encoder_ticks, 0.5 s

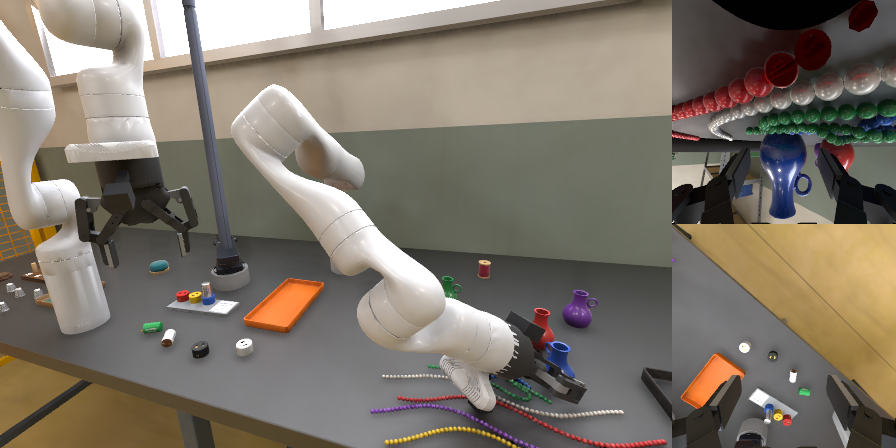R joints 36 14 2 104 0 62 145, 370 -110 240, 0 0 -100, 0 -100 0, 85. L joints 38 72 42 81 21 50 -119, 618 433 32, 6 84 -55, -100 6 -1, 70. Camera 883 -5 397, -90 34 -28, 36 93 -5
2462,2206,2066,3228,2043,2757,3702,85,2477,2869,2522,2969,2282,2619,693,70

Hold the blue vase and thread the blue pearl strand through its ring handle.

2462,2206,2066,3228,2043,2757,3702,85,2504,2826,2513,2961,2290,2677,700,70
